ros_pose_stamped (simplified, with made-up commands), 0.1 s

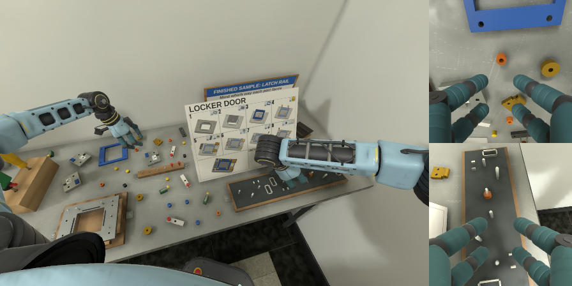R 472 -182 91, 25 -60 -76, -92 -38 0, 27, tips 19 -21 132, 19 22 131, -19 21 131, -19 -22 131. L 489 458 62, 13 -23 -97, 87 49 0, 26, tips 19 21 131, 19 -21 131, -19 -21 131, -19 21 131. Base. Camera 127 21 613, 61 16 -77, 25 -97 0
right_pose: {position: {x: 0.4724, y: -0.1825, z: 0.0915}, orientation: {x: 0.780, y: -0.523, z: 0.287, w: 0.190}}
right_gripper: {position: 0.0268}
right_thumb: {thumb_x: 0.0186, thumb_y: -0.0214, thumb_z: 0.1316}
right_index: {index_x: 0.0186, index_y: 0.0216, index_z: 0.1312}
right_middle: {middle_x: -0.0186, middle_y: 0.0211, middle_z: 0.1307}
right_ring: {ring_x: -0.0186, ring_y: -0.0215, ring_z: 0.1309}
left_pose: {position: {x: 0.4895, y: 0.4577, z: 0.0620}, orientation: {x: 0.502, y: 0.855, z: -0.068, w: 0.113}}
left_gripper: {position: 0.0259}
left_thumb: {thumb_x: 0.0186, thumb_y: 0.0211, thumb_z: 0.1315}
left_index: {index_x: 0.0186, index_y: -0.0210, index_z: 0.1314}
left_middle: {middle_x: -0.0186, middle_y: -0.0210, middle_z: 0.1314}
left_ring: {ring_x: -0.0186, ring_y: 0.0210, ring_z: 0.1314}
base: {forward: 0.0000, left: 0.0000, turn_left: 0.000}

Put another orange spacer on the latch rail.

right_pose: {position: {x: 0.4218, y: -0.1128, z: 0.0916}, orientation: {x: 0.837, y: -0.503, z: 0.186, w: 0.111}}
right_gripper: {position: 0.0269}
right_thumb: {thumb_x: 0.0186, thumb_y: -0.0215, thumb_z: 0.1315}
right_index: {index_x: 0.0186, index_y: 0.0214, index_z: 0.1314}
right_middle: {middle_x: -0.0186, middle_y: 0.0210, middle_z: 0.1308}
right_ring: {ring_x: -0.0186, ring_y: -0.0214, ring_z: 0.1309}
left_pose: {position: {x: 0.4901, y: 0.4576, z: 0.0620}, orientation: {x: 0.502, y: 0.855, z: -0.067, w: 0.113}}
left_gripper: {position: 0.0257}
left_index: {index_x: 0.0186, index_y: -0.0209, index_z: 0.1315}
left_middle: {middle_x: -0.0186, middle_y: -0.0209, middle_z: 0.1314}
left_ring: {ring_x: -0.0186, ring_y: 0.0209, ring_z: 0.1315}
base: {forward: -0.0001, left: -0.0003, turn_left: 0.000}
